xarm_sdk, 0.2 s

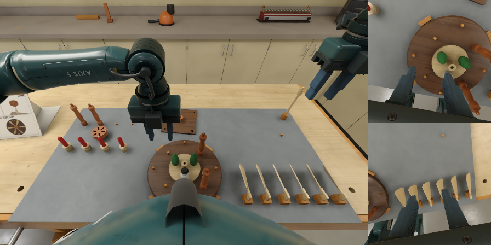R 420 -334 291, 0 0 -100, -1 -100 0, 36. L 374 63 187, 0 0 -100, -1 -100 0, 40. Base. Head 0 47. Camera 109 0 522, 68 0 -73, 0 -100 0
right.set_servo_cartesian([420.3, -333.6, 291.2, -179.9, -0.1, -0.4])
right.set_gripper_position(281)
left.set_servo_cartesian([373.8, 63.0, 186.9, 179.8, -0.1, -0.3])
left.set_gripper_position(312)
base.move(0.0, 0.0, 0.0)
head.move(0.0, 47.1)

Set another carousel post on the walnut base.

left.set_servo_cartesian([403.9, 108.7, 185.4, 179.9, -0.1, -0.3])
